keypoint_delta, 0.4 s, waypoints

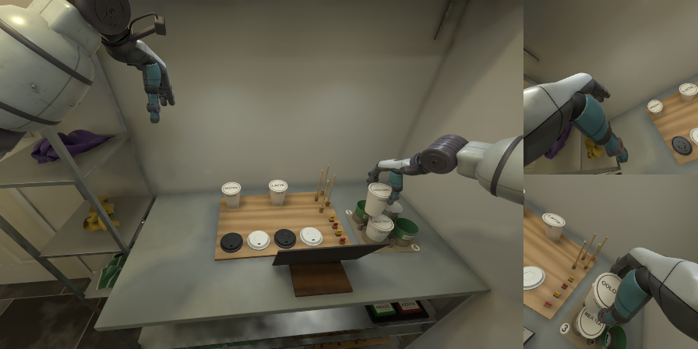R 446 500 588, 1 100 0, -18 0 98, 78, tips 22 8 153, 34 107 154, 9 107 155. L -277 184 574, 0 100 0, 12 0 -99, 119, tips 22 14 152, 30 -130 154, 6 -130 154. Base. Camera 746, 0 58 81, 100 0 0

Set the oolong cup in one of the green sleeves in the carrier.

R601505478496499515503499486t500509500i499494500m500495499 L500500499 B500500500
